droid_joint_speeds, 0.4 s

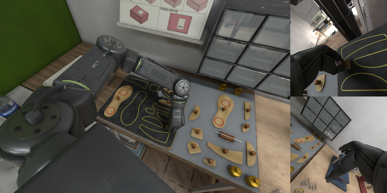R joints 129 114 -116 140 73 -53 17, 399 -340 292, 33 9 -94, 91 24 34, 81, tips 13 -10 103, 18 89 104, 3 90 105, -11 90 102, -24 88 86. L joints 80 39 -111 96 120 -66 -102, 388 126 44, 0 0 -100, 82 58 0, 10, tips 13 -26 105, 20 -49 106, 5 -49 105, -8 -36 48, -18 -34 44. Torso joints 848. Base. Head 40 52. Camera 110 47 612, 47 40 -79, 64 -77 0

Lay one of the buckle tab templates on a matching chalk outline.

[0.00, 0.00, 0.00, 0.00, 0.00, 0.00, 0.00, 0.00, 0.000, 0.000, 0.000, 0.000, 0.000, 0.000, 0.000, 0.000, 0.000, 0.000, 0.000, 0.000, 0.000, 0.000, 0.000, -0.01, -0.05, 0.01, -0.04, -0.01, -0.08, -0.09, 1.00, 0.000, 0.000, 0.000, 0.000, 0.000, 0.000, 0.000, 0.000, 0.000, 0.000, 0.000, 0.000, 0.000, 0.000, 0.000, 0.000, 0.000, 0.000, 0.000, 0.00, 0.00]
